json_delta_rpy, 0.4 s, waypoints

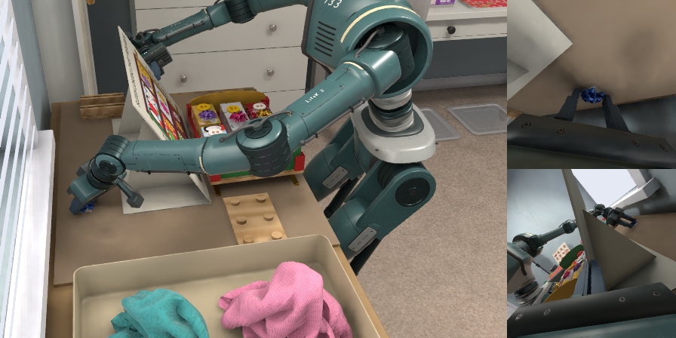R 511 -196 133, -15 99 -1, 86 13 -50, 3. L 658 199 25, 42 -38 -82, 67 75 0, 42. Base. Camera 433 1240 817, -11 -82 -56, -99 11 4

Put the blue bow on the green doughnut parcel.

{"right": {"position": {"x": 0.1, "y": 0.0, "z": 0.0}, "rotation": {"roll": -0.1, "pitch": 0.1, "yaw": 0.1}, "grip": 0.00}, "left": {"position": {"x": -1.2, "y": 6.2, "z": 19.0}, "rotation": {"roll": 0.0, "pitch": 0.0, "yaw": 0.5}, "grip": 0.34}, "base": {"forward": 0.0, "left": -0.1, "turn_left": 0.0}}
